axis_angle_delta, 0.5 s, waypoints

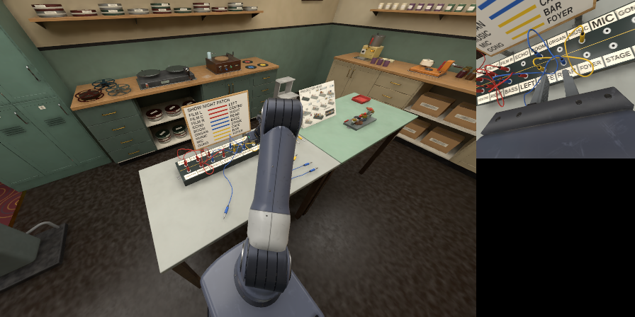R 606 -331 172, 63 5 -78, -3 -100 -9, 29. Base. Head -31 45. Camera 10 110 762, 60 -37 -71, -52 -85 0

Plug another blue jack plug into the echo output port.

position: -7.4 9.7 4.1; rotation: 0.77 0.60 -0.23 30.7
base: 0.0 0.0 0.0
